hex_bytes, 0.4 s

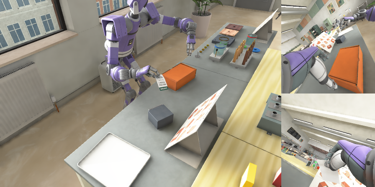R 87 711 1073, 87 47 -13, 44 -88 -19, 0, tips 15 41 123, 23 53 125, 6 52 124, -10 43 55. L 360 731 1428, -6 96 -28, 8 28 96, 87, tips 15 4 124, 23 -98 125, 7 -98 125, -10 -40 66. Base. Camera 925, -2 62 78, 100 3 0

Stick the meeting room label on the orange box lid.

C2C87D9BC80E8F98BEFFF8008008008008008008008008008008008007FB4369C7AC68899B914D800800800800800800800800800800800800800800800
